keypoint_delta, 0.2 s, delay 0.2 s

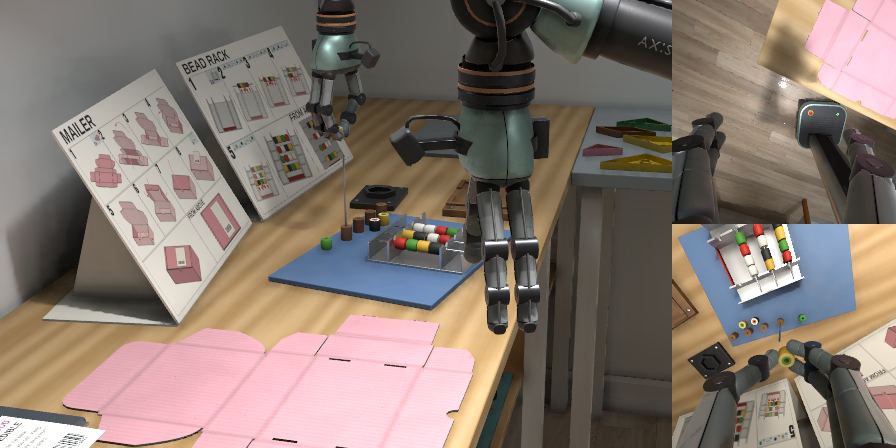R -6 408 1675, 0 100 0, -68 0 -74, 7, tips 0 -13 145, 12 11 146, -12 11 147. L 120 337 856, 0 100 0, -8 0 100, 126, tips 0 75 145, 12 -74 147, -12 -74 147. Base. Camera 599, -1 32 95, 100 2 0

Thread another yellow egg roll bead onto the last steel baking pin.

R504498508493500497506500504t500507497i500495498m500493497 L500500500 B500500500
